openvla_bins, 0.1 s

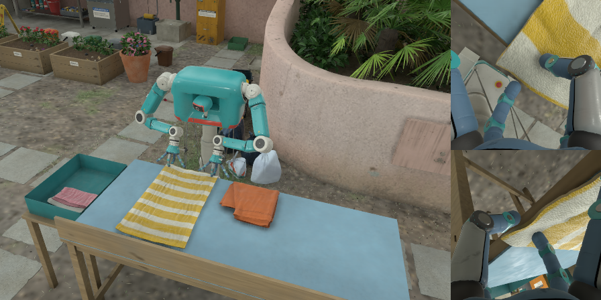R -349 95 2203, -18 98 6, -25 1 -97, 23, tips 0 -17 123, 93 0 111, 0 19 123, -93 0 111. L -75 153 2142, -20 98 7, -22 3 -97, 32, tips 0 28 124, 95 0 110, 0 -18 123, -93 0 112. Base. Camera 2095, 5 -84 -54

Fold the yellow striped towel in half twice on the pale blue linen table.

128 128 127 128 128 128 26 128 129 128 128 128 128 128 127 128 128 128 128 128 128 127 128 128 128 56 128 128 128 128 128 128 128 130 128 128 128 128 128 128 128
